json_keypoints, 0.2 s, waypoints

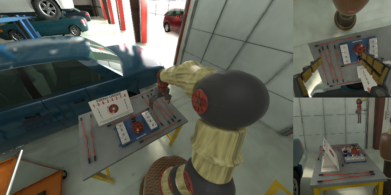R 490 -94 415, 0 0 -100, 0 100 0, 132. Base. Camera 51 166 1013, 66 -23 -71, -32 -95 0
{"arm": {"points": [489.8, -93.3, 535.1, 489.6, -169.5, 415.2, 489.6, -17.6, 414.9]}, "base": [0.0, 0.0, 0.000]}

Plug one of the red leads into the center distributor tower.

{"arm": {"points": [490.3, -93.6, 534.9, 490.2, -169.7, 415.0, 490.2, -17.7, 414.9]}, "base": [36.8, -46.2, 0.031]}
